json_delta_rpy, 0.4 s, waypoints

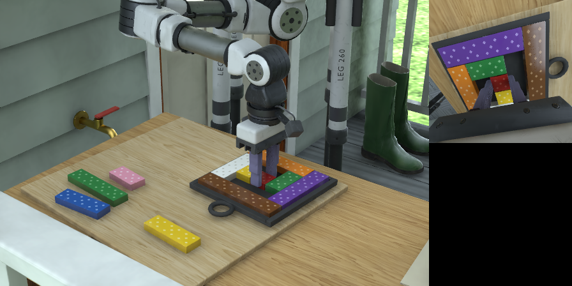R 696 3 40, 1 0 -100, 82 -58 1, 34. Camera 1885 86 720, -88 -13 -46, -14 99 -1

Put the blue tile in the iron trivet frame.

{"arm": {"position": {"x": -0.4, "y": 0.1, "z": 3.0}, "rotation": {"roll": 0.1, "pitch": 0.0, "yaw": 0.1}, "grip": 0.45}}
